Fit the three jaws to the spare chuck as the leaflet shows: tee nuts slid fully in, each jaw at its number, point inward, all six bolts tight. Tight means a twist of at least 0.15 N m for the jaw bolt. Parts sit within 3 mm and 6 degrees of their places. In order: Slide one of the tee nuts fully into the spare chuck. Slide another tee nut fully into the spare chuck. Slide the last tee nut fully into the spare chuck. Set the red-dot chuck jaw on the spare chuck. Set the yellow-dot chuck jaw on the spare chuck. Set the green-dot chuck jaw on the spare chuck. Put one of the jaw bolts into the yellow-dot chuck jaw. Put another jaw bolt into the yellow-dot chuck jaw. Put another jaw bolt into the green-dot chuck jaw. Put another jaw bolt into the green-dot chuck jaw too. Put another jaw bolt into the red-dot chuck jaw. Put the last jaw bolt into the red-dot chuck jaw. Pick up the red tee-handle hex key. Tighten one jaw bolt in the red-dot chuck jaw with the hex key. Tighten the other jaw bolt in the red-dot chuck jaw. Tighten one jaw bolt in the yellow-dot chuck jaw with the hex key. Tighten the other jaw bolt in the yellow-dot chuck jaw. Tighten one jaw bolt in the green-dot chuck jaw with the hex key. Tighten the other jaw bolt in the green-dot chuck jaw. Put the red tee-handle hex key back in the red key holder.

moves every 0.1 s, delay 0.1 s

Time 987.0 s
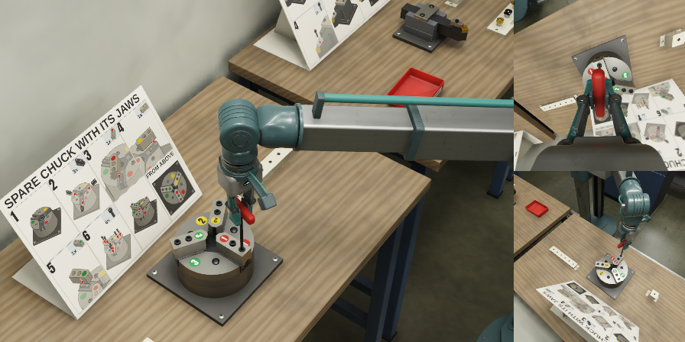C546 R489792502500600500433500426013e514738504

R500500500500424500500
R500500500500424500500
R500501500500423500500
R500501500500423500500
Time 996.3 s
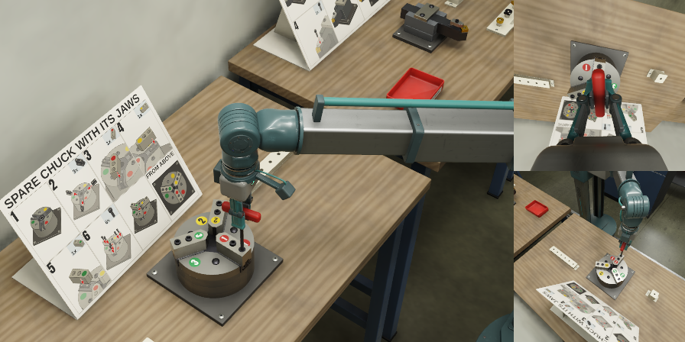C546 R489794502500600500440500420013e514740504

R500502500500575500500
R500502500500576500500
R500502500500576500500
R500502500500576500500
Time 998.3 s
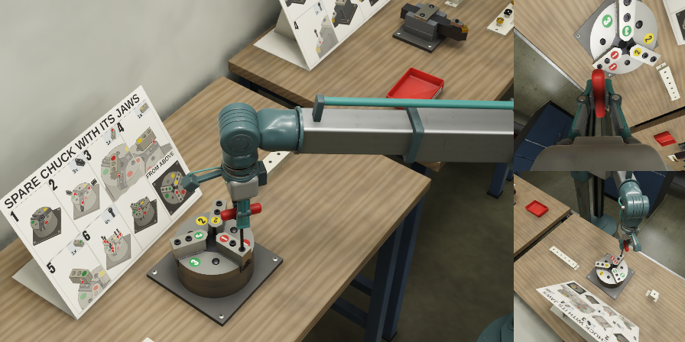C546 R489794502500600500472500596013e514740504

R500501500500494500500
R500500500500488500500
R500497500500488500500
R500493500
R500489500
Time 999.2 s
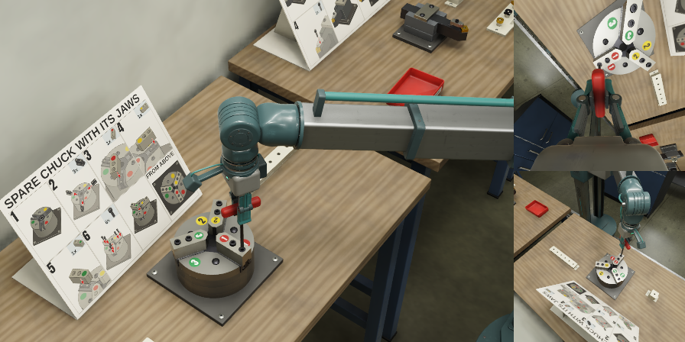C546 R489790502500600500448500585013e514736504

R500495500500430500500
R499496500500428500500
R499496501500427500500
R499496501500427500500
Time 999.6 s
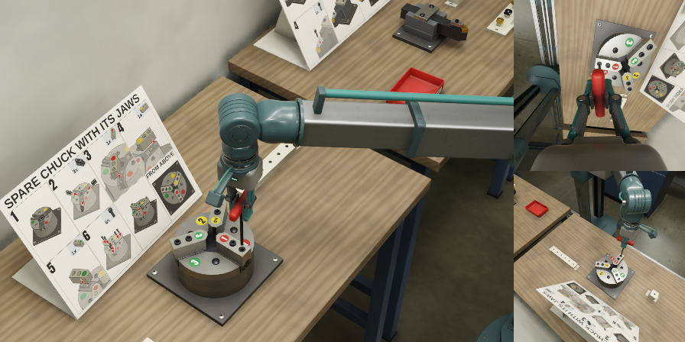C546 R489788502500600500402500521013e514735504

R499496501500427500500
R499497501500426500500
R498497501500426500500
R498498502500426500500
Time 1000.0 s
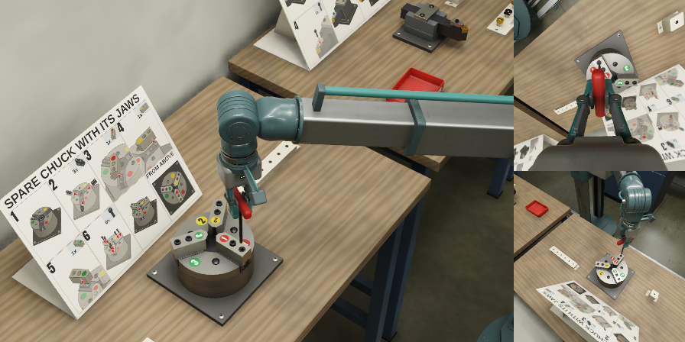C546 R489787502500600500414500449013e513734505

R497498502500427500500
R497498502500427500500
R497498502500427500500
R497498502500427500500
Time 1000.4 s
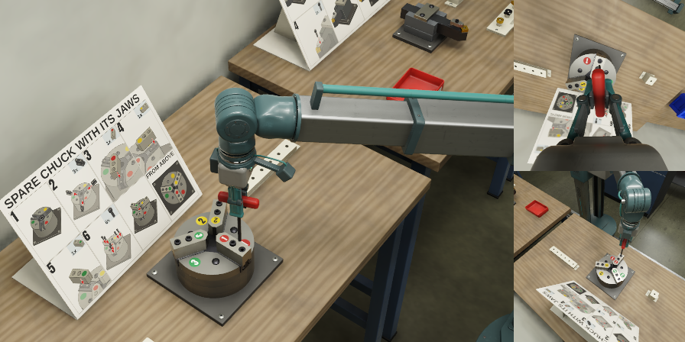C546 R488786503500600500483500402013e513733505

R497499502500427500500
R497499502500426500500
R497499503500426500500
R497499503500426500500
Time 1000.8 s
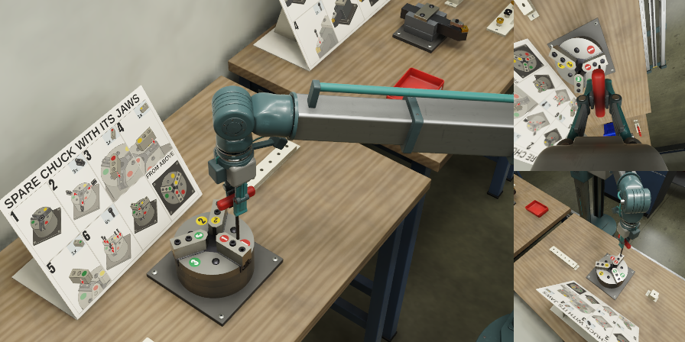C546 R487786503500600500571500430013e511733506

R497499503500427501500
R497500502500427501500
R497500502500427500500
R497500502500427500500
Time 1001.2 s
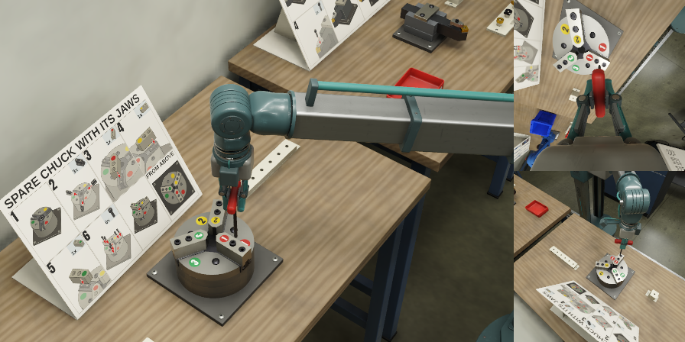C546 R486786504500600500600500508013e510733507

R497500503500427500500
R497500503500426500500
R497500503500430500500
R498500502500450500500
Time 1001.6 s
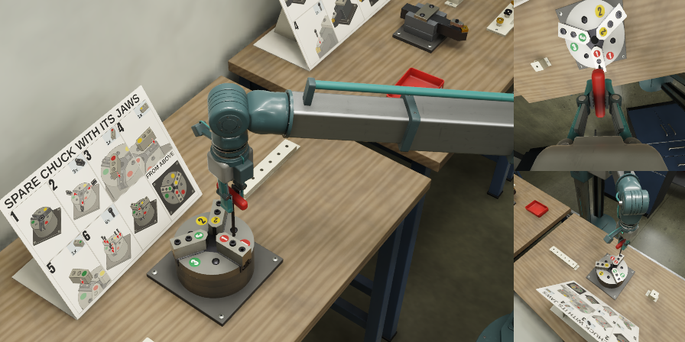C546 R485786505500600500559500581013e509733507

hold
hold
R500499500500497500500
hold
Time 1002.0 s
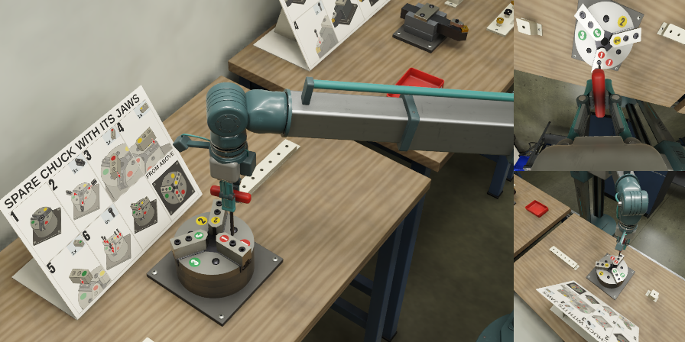C546 R484786506500600500530500595013e509733508

hold
hold
R500510500
R500519499500499500500
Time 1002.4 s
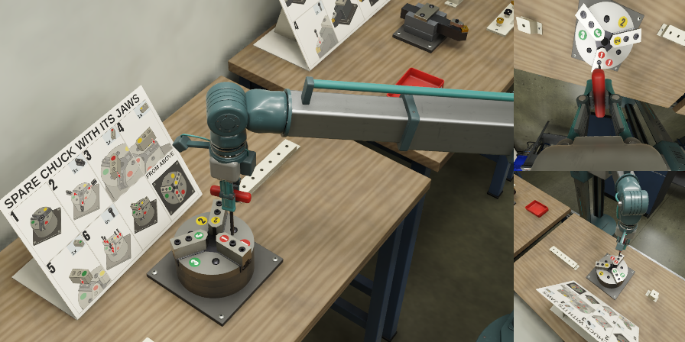C546 R484786506500600500529500596013e509733508

R500520499
R500513500
R500507500
R500504500500501500500
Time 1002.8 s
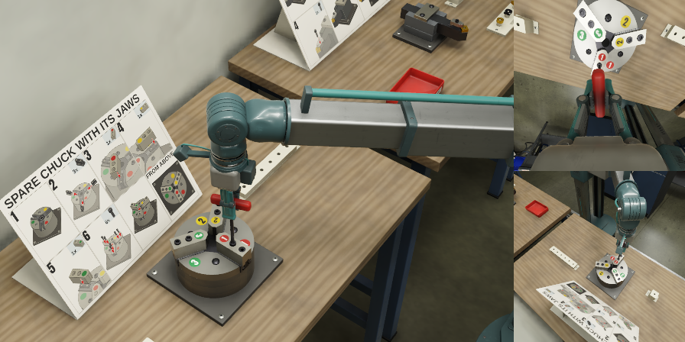C546 R484791505500600500528500596013e509738507

R500503500500504500500
R500502500500511500500
R500501500500530500500
R500500500500551500500
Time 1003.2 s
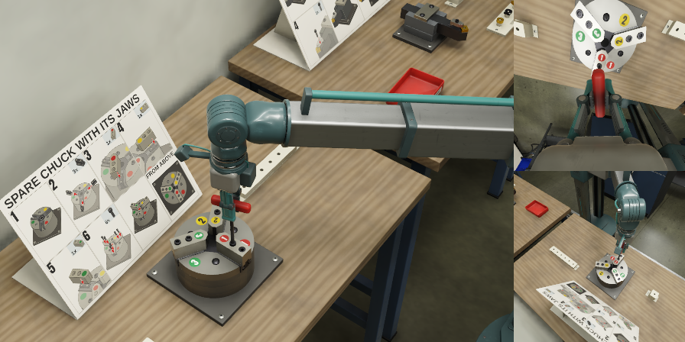C546 R484792505500600500536500593013e509738507

R500500500500566500500
R500500500500572500500
R500500500500574500500
R500500500500574500500
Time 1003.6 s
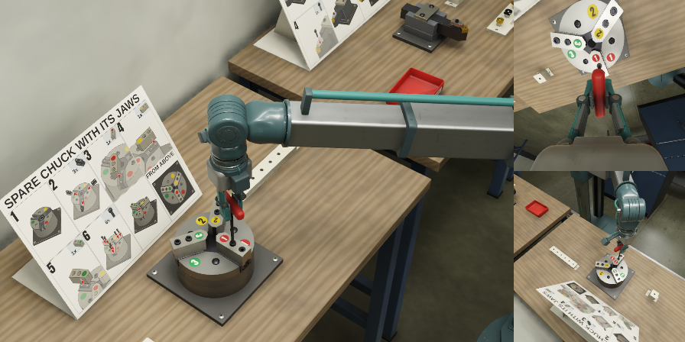C546 R484792505500600500594500534013e509739508

R500500500500574500500
R500500500500574500500
R500500500500574500500
R500500500500574500500
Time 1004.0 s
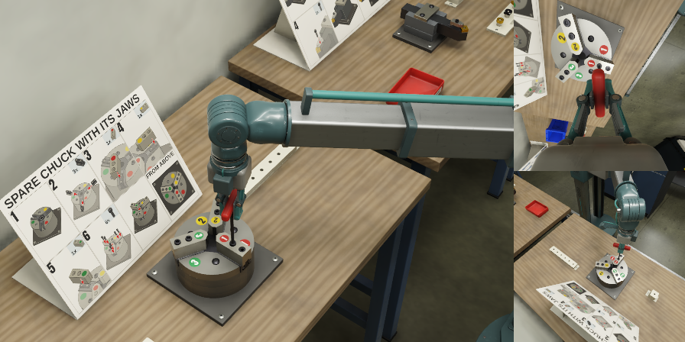C546 R484792505500600500587500451013e509739508

R500501500500575500500
R500501500500575500500
R500501500500575500500
R500501500500574500500
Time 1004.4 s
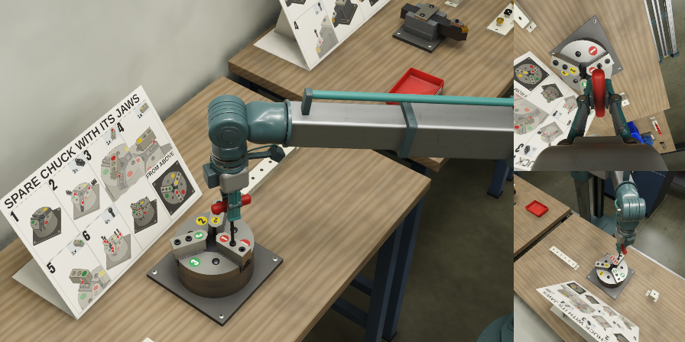C546 R484792505500600500518500402013e509739507

R500501500500574500500
R500501500500574500500
R500501500500575500500
R500501500500575500500
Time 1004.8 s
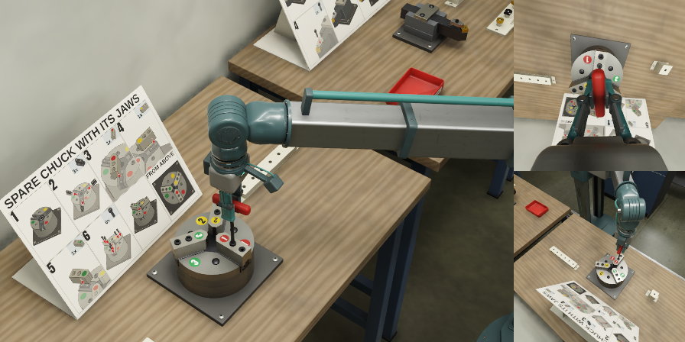C546 R484792505500600500437500423013e509739507

R500501500500574500500
R500501500500574500500
R500501500500574500500
R500501500500575500500
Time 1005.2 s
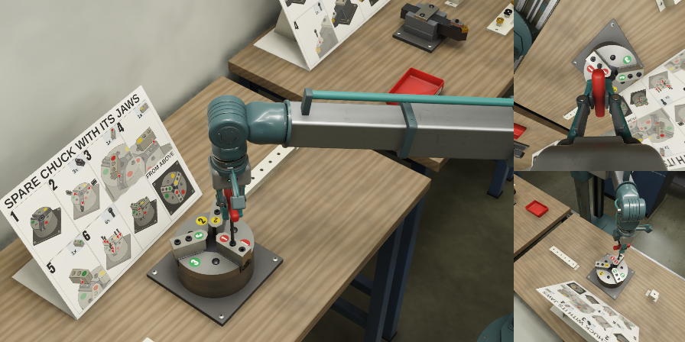C546 R484793505500600500400500498013e509739507

R500501500500575500500
R500501500500575500500
R500501500500574500500
R500501500500570500500
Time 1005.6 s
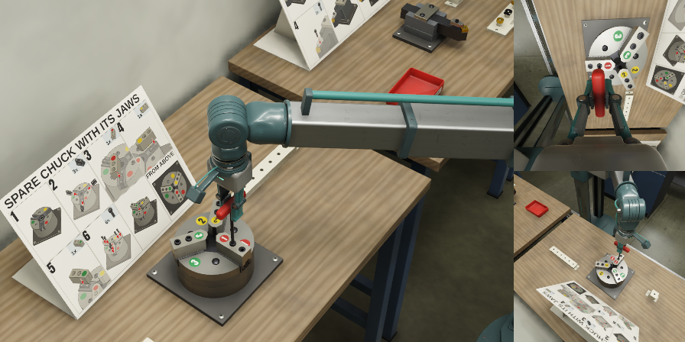C546 R484793505500600500435500576013e509739507

R500501500500550500500
R500501500500527500500
hold
hold
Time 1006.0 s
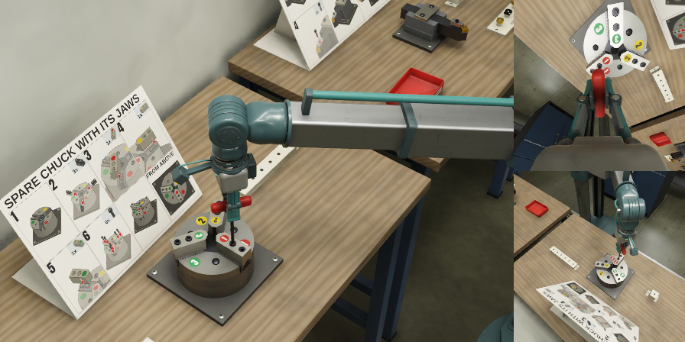C546 R485793505500600500473500596013e509739508

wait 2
R500497500
R500493500500496500500
R500493500500475500500
R500494500500452500500
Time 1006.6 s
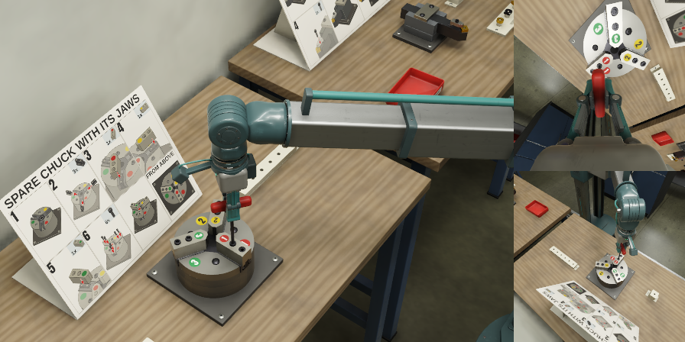C546 R484792505500600500470500596013e509738508

R500498500500434500500
R499500500500427500500
R500500500500424500500
R500500500500424500500
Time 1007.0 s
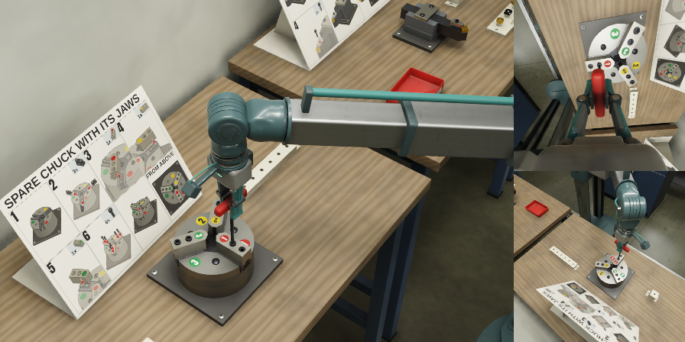C546 R484791505500600500414500551013e509737507

R500500500500424500500
R500500500500424500500
R500500500500423500500
R500500500500423500500
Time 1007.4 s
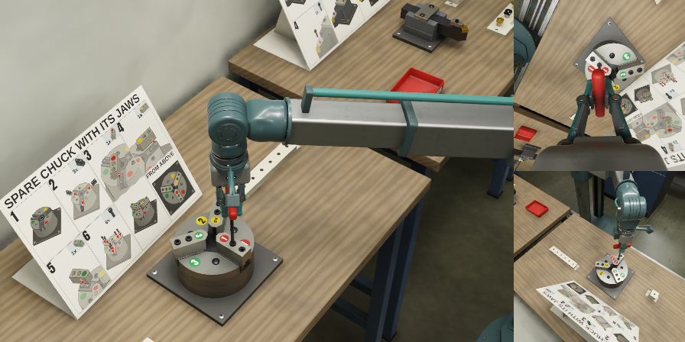C546 R484791505500600500403500475013e509737507

R500500500500423500500
R500500500500423500500
R500500500500423500500
R500500500500424500500
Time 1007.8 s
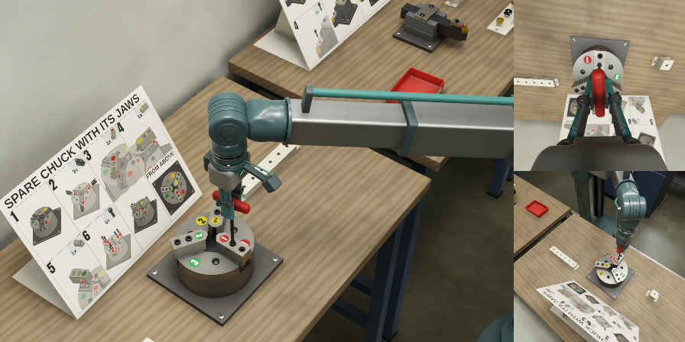C546 R484791505500600500470500405013e509737507

R500501500500424500500
R500501500500424500500
R500500500500423500500
R500500500500423500500
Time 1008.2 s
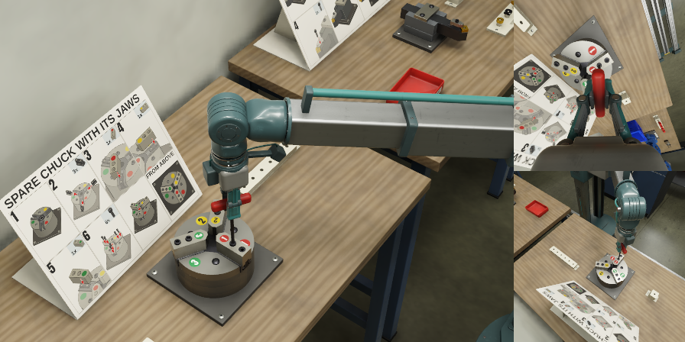C546 R484791505500600500555500417013e509738508

R500500500500423500500
R500500500500423500500
R500500500500423500500
R500500500500423500500
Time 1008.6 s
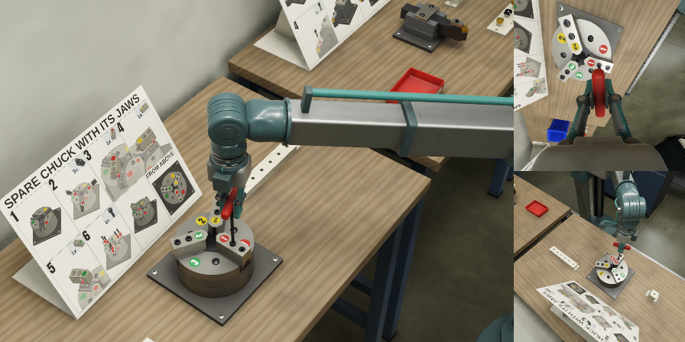C546 R484791505500600500598500480013e509738508

R500500500500424500500
R500500500500428500500
R500502500500448500500
R500503500
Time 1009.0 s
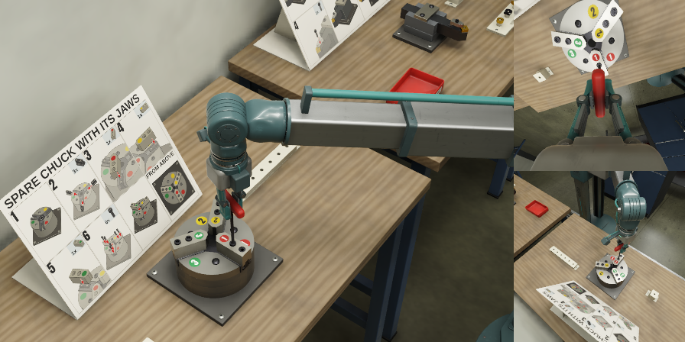C546 R484791505500600500571500570013e509738507

R500504500
R500503500500501500500
R500502500500524500500
R500501500500548500500
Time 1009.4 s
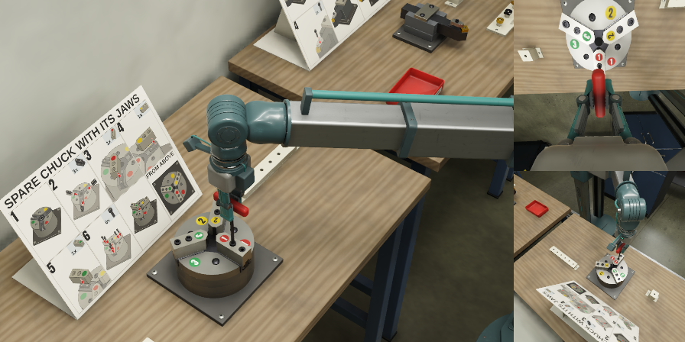C546 R484792505500600500562500579013e509739507

R500501500500566500500
R500500500500573500500
R500500500500576500500
R500501500500577500500
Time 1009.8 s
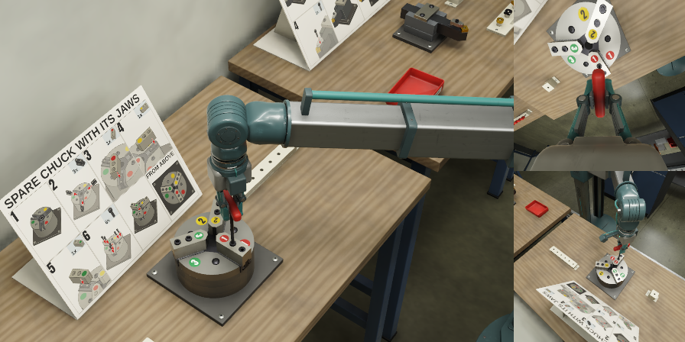C546 R484793505500600500596500527013e509739507

R500501500500577500500
R500501500500576500500
R500501500500576500500
R500501500500577500500
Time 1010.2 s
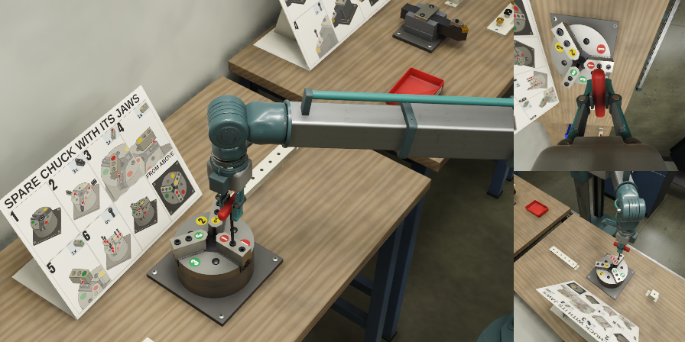C546 R484793505500600500574500433013e509739507

R500501500500577500500
R500501500500577500500
R500501500500577500500
R500501500500577500500
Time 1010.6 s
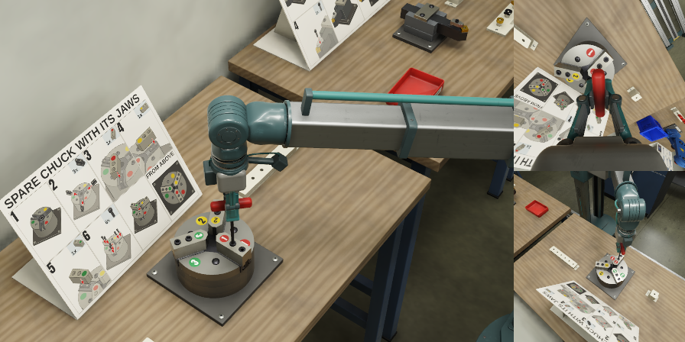C546 R484793505500600500494500400013e509739507

R500502500500577500500
R500502500500576500500
R500502500500576500500
R500501500500577500500
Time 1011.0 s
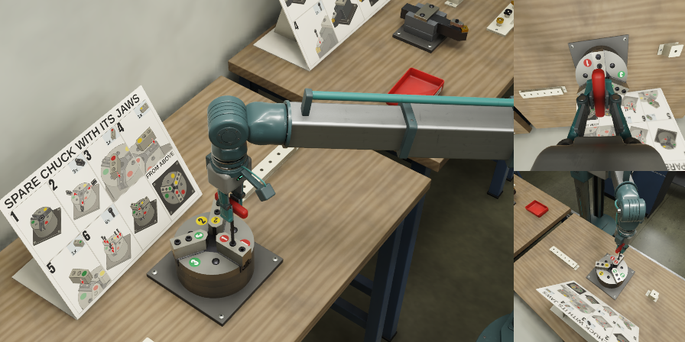C546 R484793505500600500418500442013e509739507

R500501500500577500500
R500501500500577500500
R500501500500577500500
R500501500500577500500
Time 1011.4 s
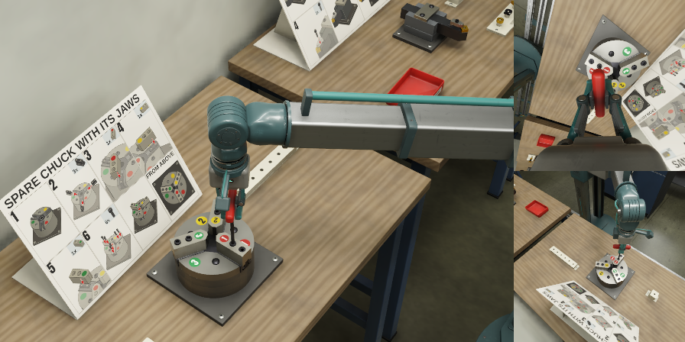C546 R484793505500600500404500528013e509739507

R500501500500577500500
R500501500500572500500
R500501500500552500500
hold
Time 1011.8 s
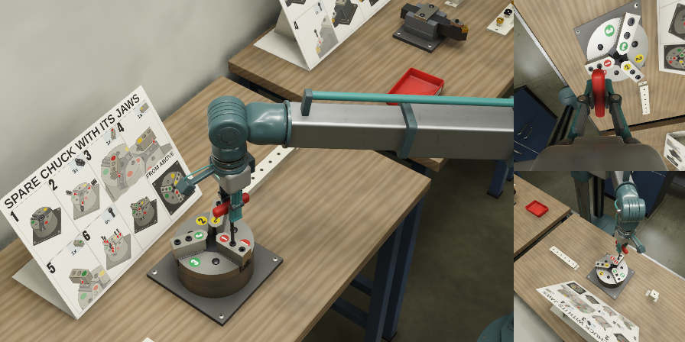C546 R484793505500600500459500591013e509739508

hold
hold
hold
R500501500500500500500
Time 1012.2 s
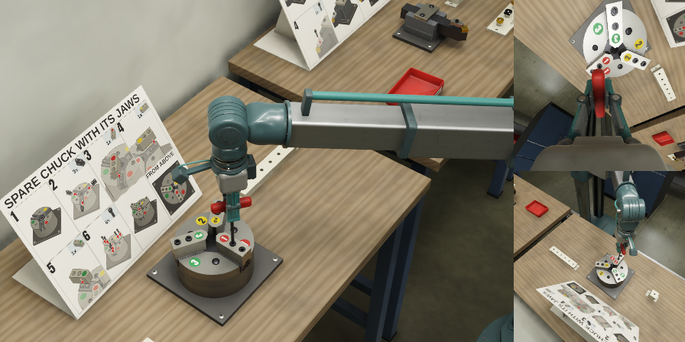C546 R484793505500600500474500597013e509739508

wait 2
R500497500
R500493500500495500500
R500492500500475500500
R500494500500451500500
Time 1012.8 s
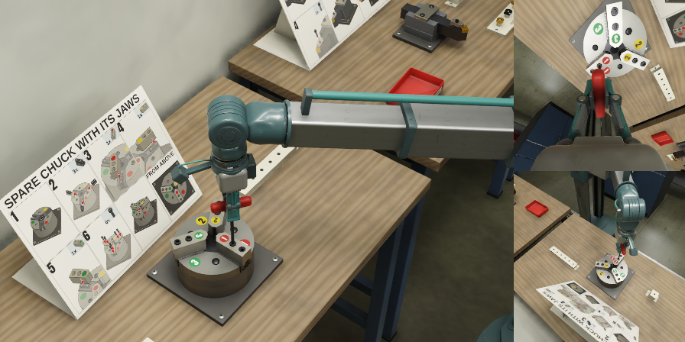C546 R485791505500600500466500594013e509738507

R500498500500434500500
R499500500500426500500
R500500500500424500500
R500500500500424500500
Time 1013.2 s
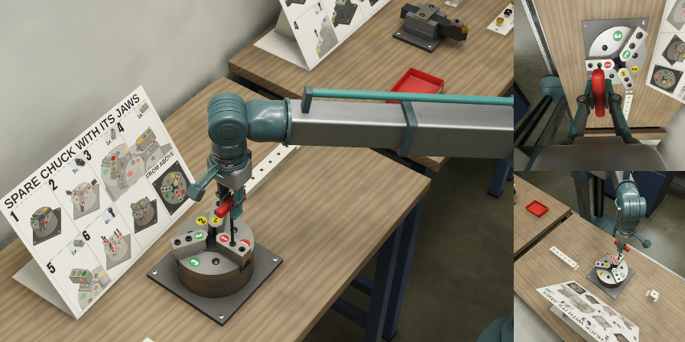C546 R484791505500600500409500541013e509737507

R500500500500424500500
R500500500500424500500
R500500500500423500500
R500500500500423500500
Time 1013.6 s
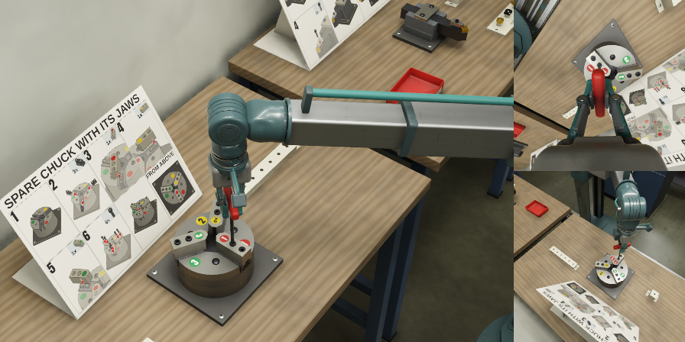C546 R484791505500600500411500455013e509737507

R500500500500423500500
R500500500500424500500
R500500500500424500500
R500501500500423500500
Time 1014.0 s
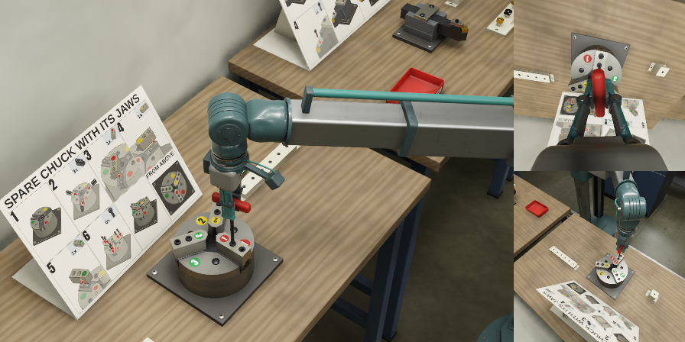C546 R484791505500600500480500402013e509738508

R500501500500423500500
R500500500500423500500
R500500500500423500500
R500500500500423500500
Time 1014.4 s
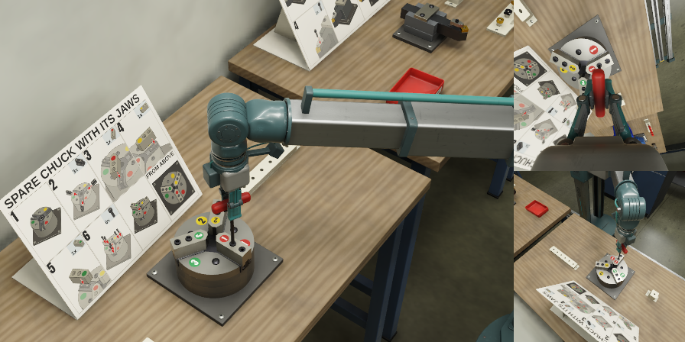C546 R484791505500600500564500423013e509738508

R500500500500424500500
R500500500500424500500
R500500500500423500500
R500500500500423500500
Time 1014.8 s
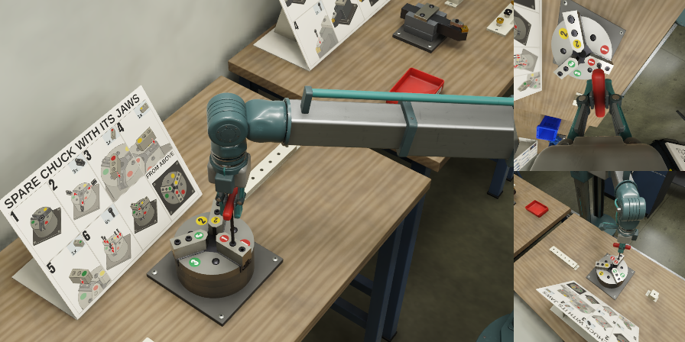C546 R484791505500600500600500502013e509738508

R500501500500423500500
R500501500500428500500
R500502500500448501500
R500503500
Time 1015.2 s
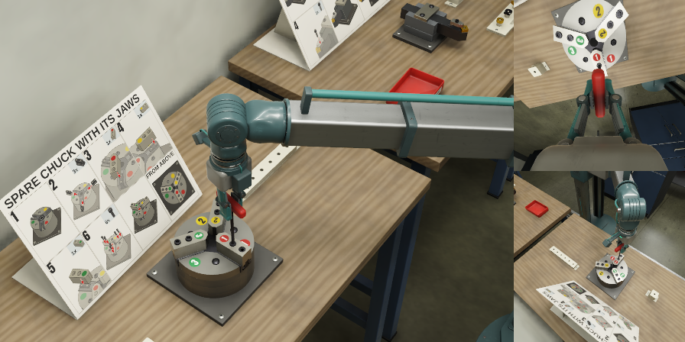C546 R484792505500600500567500575013e509738507

R500503500
R500503500500501500500
R500503500500524500500
R500502500500548500500
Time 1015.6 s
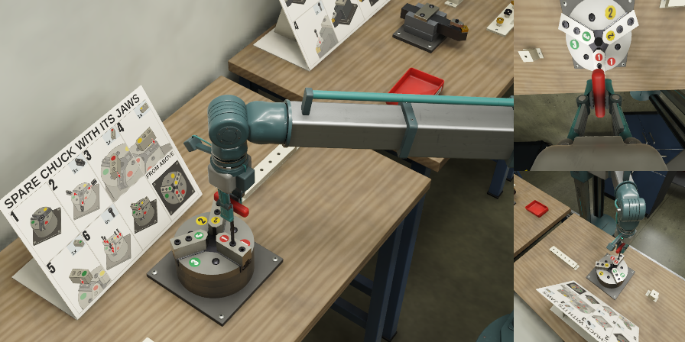C546 R484793505500600500562500578013e509739507

R500501500500566500500
R500500500500573500500
R500500500500576500500
R500500500500576500500
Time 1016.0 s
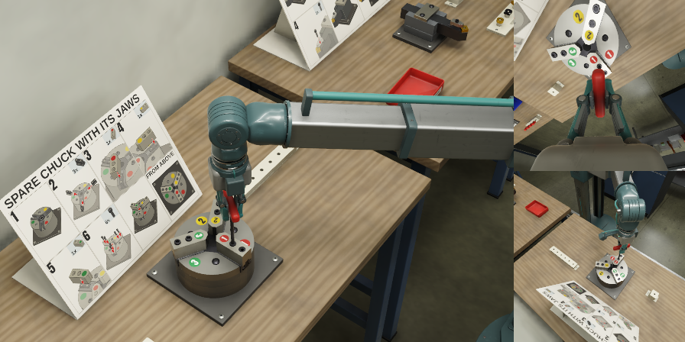C546 R484793505500600500600500505013e509739507

R500500500500577500500
R500501500500577500500
R500501500500577500500
R500501500500576500500
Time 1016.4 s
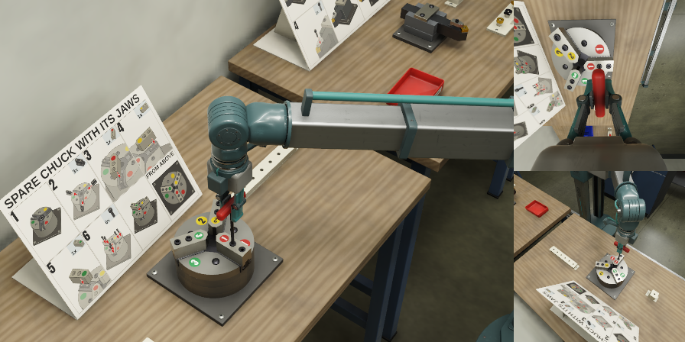C546 R484793505500600500566500425013e509739507

R500501500500576500500
R500501500500576500500
R500501500500577500500
R500501500500577500500
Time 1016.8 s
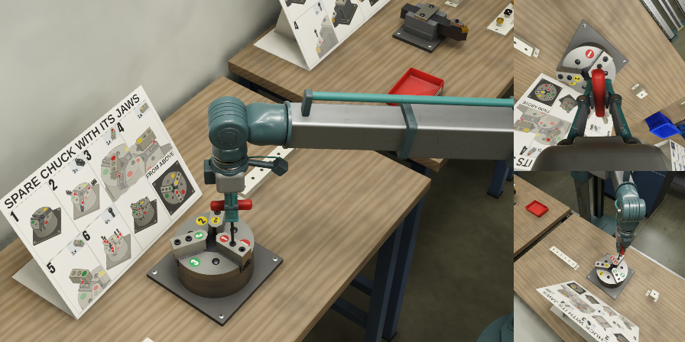C546 R484793505500600500483500401013e509739507

R500502500500577500500
R500502500500577500500
R500502500500577500500
R500502500500576500500
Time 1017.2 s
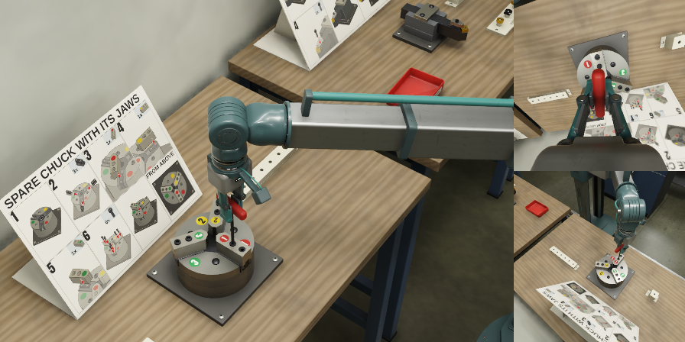C546 R484793505500600500418500442013e509739507

R500502500500576500500
R500502500500577500500
R500502500500577500500
R500502500500577500500
